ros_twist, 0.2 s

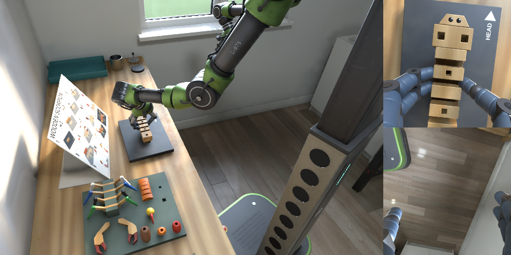R 646 -265 207, 0 0 -100, 100 0 0, 126, tips 0 -75 146, 12 74 147, -12 74 147. L 545 352 89, 25 -8 -97, -30 -95 0, 32, tips 0 24 144, 12 -25 146, -12 -25 146. Base. Camera -266 764 851, 57 -49 -66, -63 -77 3

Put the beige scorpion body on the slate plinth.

right_twist: {linear: {x: 0.000, y: 0.000, z: 0.000}, angular: {x: 0.00, y: 0.00, z: 0.00}}
right_gripper: {position: 0.126}
right_thumb: {thumb_x: 0.000, thumb_y: 0.000, thumb_z: 0.000}
right_index: {index_x: 0.000, index_y: 0.000, index_z: 0.000}
right_middle: {middle_x: 0.000, middle_y: 0.000, middle_z: 0.000}
left_twist: {linear: {x: 0.000, y: 0.000, z: 0.000}, angular: {x: 0.00, y: 0.00, z: 0.00}}
left_gripper: {position: 0.017}
left_thumb: {thumb_x: 0.000, thumb_y: 0.000, thumb_z: 0.000}
left_index: {index_x: 0.000, index_y: 0.000, index_z: 0.000}
left_middle: {middle_x: 0.000, middle_y: 0.000, middle_z: 0.000}
cmd_vel: {linear: {x: 0.000, y: 0.000}, angular: {z: 0.00}}
